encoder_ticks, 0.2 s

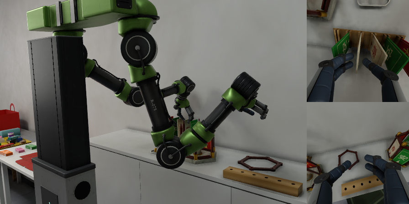R joints 51 9 129 70 -107 69, 501 -453 286, 81 -12 -58, -15 -99 0, 32, tips 0 -25 145, 12 24 147, -12 24 147. L joints -15 49 54 -36 -97 -77, 767 98 148, 24 -11 -96, 1 99 -11, 20, tips 0 19 145, 12 -18 147, -12 -18 147. Torso joints 811. Base. Camera -615 -943 509, 72 68 -14, 69 -73 -3
2623,2151,3512,2846,825,2838,32,0,-25,145,12,24,147,-12,24,147,1879,2604,2660,1638,939,1177,20,0,19,145,12,-18,147,-12,-18,147,811,0,0,2048

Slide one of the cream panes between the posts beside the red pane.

2622,2151,3511,2846,825,2838,32,0,-24,145,12,24,147,-12,24,147,1879,2604,2660,1638,939,1176,10,0,14,145,12,-13,147,-12,-13,147,811,0,0,2048
